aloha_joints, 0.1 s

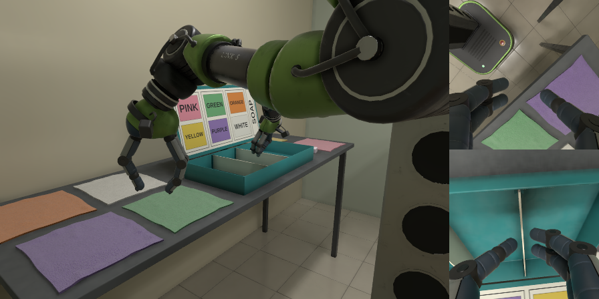R joints 26 -6 96 152 57 79, 473 -428 119, 37 6 -93, -4 100 5, 16, tips 0 -17 145, 12 16 146, -12 16 146. L joints -18 -35 134 -34 -75 -122, 296 215 211, 3 0 -100, 79 61 2, 40, tips 0 29 146, 12 -28 146, -12 -28 146. Torso joints 784. Base. Camera -130 550 399, 60 -76 -23, -79 -62 0
[-0.311, -0.607, 2.334, -0.593, -1.307, -2.131, 0.31, 0.000, 0.029, 0.146, 0.012, -0.028, 0.146, -0.012, -0.028, 0.146, 0.457, -0.104, 1.671, 2.651, 0.994, 1.375, 0.13, 0.000, -0.017, 0.145, 0.012, 0.016, 0.146, -0.012, 0.016, 0.146, 0.784, 0.000, 0.000, 0.000]

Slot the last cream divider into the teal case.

[-0.312, -0.606, 2.334, -0.593, -1.308, -2.131, 0.32, 0.000, 0.030, 0.145, 0.012, -0.028, 0.146, -0.012, -0.028, 0.146, 0.402, -0.140, 1.711, 2.525, 0.874, 1.445, 0.14, 0.000, -0.018, 0.146, 0.012, 0.016, 0.146, -0.012, 0.016, 0.146, 0.784, 0.000, 0.000, 0.000]
